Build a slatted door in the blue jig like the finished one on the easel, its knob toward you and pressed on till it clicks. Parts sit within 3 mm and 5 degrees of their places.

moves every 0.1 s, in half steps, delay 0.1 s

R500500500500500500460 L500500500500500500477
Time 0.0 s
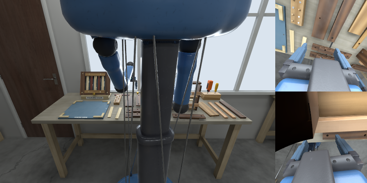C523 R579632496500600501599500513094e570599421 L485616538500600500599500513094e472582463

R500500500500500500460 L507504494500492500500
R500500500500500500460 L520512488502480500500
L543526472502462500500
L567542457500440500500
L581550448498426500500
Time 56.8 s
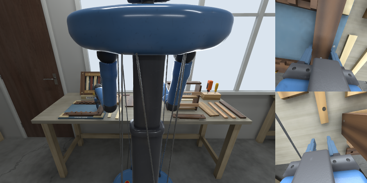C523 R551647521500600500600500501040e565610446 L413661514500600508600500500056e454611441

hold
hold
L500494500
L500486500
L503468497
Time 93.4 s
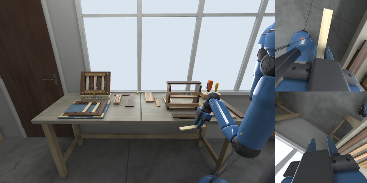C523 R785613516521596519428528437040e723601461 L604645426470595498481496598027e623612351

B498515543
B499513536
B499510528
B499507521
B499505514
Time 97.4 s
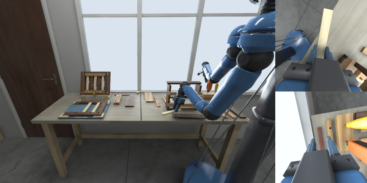C523 R713627614531595500502499400040e684589536 L581645482472595488462500592027e617606413

R433576510500504500500
R449564509
R467552507502502502500
R484536503
R496518501
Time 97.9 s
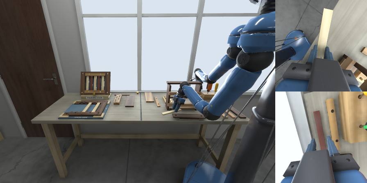C523 R698647616531595499499500400040e677589536 L581645482472595488462500592027e617606413

R500506500
hold
hold
hold
hold
R500512500
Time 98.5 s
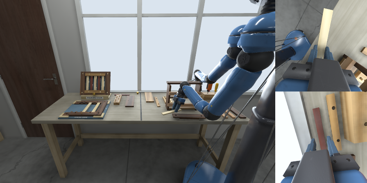C523 R697649616531595500499500400040e677589536 L581645482472595488462500592027e617606413

R500524500498498500500
R500536500
R500542500500498500500
R500540498
R498532500
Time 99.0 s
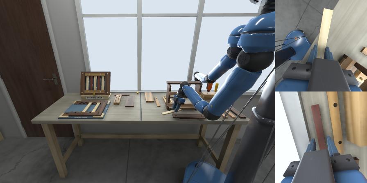C523 R697657616531595499500499400040e677588537 L581645482472595488462500592027e617606413

R498522500
R500514500
hold
hold
hold
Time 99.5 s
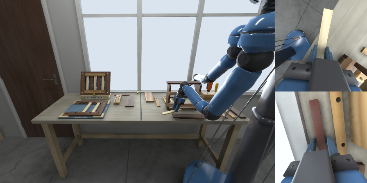C523 R697663616531595500500499400040e677587539 L581645482472595488462500592027e617606413

R500500498500500500460
hold
hold
hold
hold
hold
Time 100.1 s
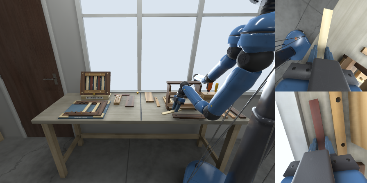C523 R697663616531595500500500400027e677587539 L581645482472595488462500592027e617606413

R500494500 L496494501500506500500
R500486500 L488486503500518500500
R502464500 L475470507500538500500
R504436499 L462452512500558500500
R514416497 L454440516500572500500
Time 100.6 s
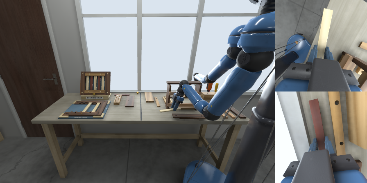C523 R697659616531595500500500400027e677588537 L579642483470595492477501597027e616606412

R531406493 L450436517500580500500
R551406491 L451436519500584500500
R567410490 L451434519500586500500
R577414488 L453434518500584500500
R579414487 L454438516500578500500
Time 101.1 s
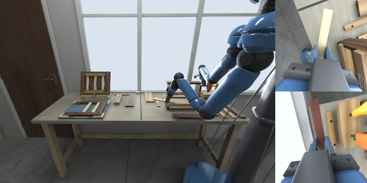C523 R710632614531595500500500400027e682589535 L564623488475595517556500583027e610605413

R579416485 L462448512500566502500
R577416486 L475464509500546502500
R576418482505500497500 L487480505500526502500
R574422472513500495500
R568430455523500491500 L500498500500502500500
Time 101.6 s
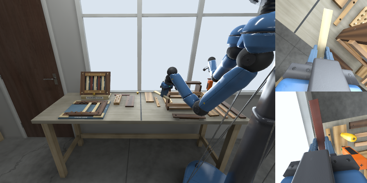C523 R731610610532595503500503400027e692586538 L556613490484595527587501550027e602601418

R562436436526500486500
R555442421525500484500 L500498498
R551444415523502485500
R551446415521502485500
R550448420517502484500
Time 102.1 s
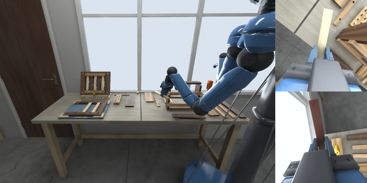C523 R746594593541588523502524403027e697595525 L557613490484595527587500550027e601601418

R543458432511502485500
R531472453506502491500
R517484474503500493500
R506494491
hold
